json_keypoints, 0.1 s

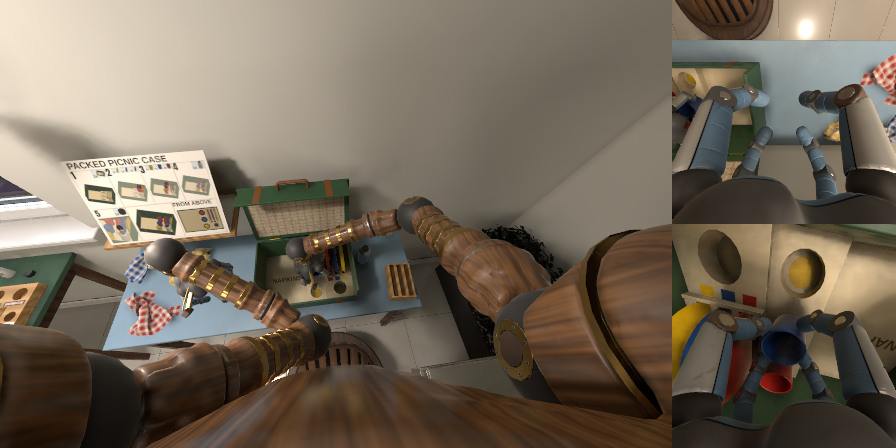R 493 39 86, 8 -15 -99, 57 82 -8, 55, tips 0 -37 178, 38 -1 178, 0 38 178, -37 0 178. L 389 376 298, 0 0 -100, -71 71 0, 65, tips 0 42 179, 42 0 179, 0 -42 179, -42 0 179. Base. Camera 106 -9 1083, 53 -7 -84, -13 -99 0
{"right": {"points": [484.2, 57.0, 203.9, 471.9, 8.0, 88.8, 514.6, 69.4, 82.5], "thumb": [0.0, -36.5, 178.4], "index": [38.2, -0.6, 178.3], "middle": [0.2, 38.1, 177.8], "ring": [-36.6, -0.2, 178.3]}, "left": {"points": [389.1, 375.5, 417.7, 358.8, 405.8, 297.9, 419.0, 346.0, 297.6], "thumb": [0.0, 42.2, 178.8], "index": [41.9, 0.0, 178.9], "middle": [0.0, -42.2, 178.9], "ring": [-42.3, 0.0, 178.9]}, "base": [0.0, 0.0, 0.000]}

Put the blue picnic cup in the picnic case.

{"right": {"points": [484.2, 57.0, 204.1, 473.7, 10.3, 88.8, 513.1, 67.0, 83.0], "thumb": [0.0, -35.5, 177.9], "index": [36.2, -0.6, 177.3], "middle": [0.1, 36.6, 177.3], "ring": [-35.1, -0.2, 177.8]}, "left": {"points": [389.1, 375.4, 417.8, 358.6, 406.0, 297.9, 419.2, 345.8, 297.6], "thumb": [0.0, 42.4, 178.8], "index": [42.3, 0.0, 179.2], "middle": [0.0, -42.7, 179.2], "ring": [-42.8, 0.0, 179.2]}, "base": [0.0, 0.1, 0.000]}
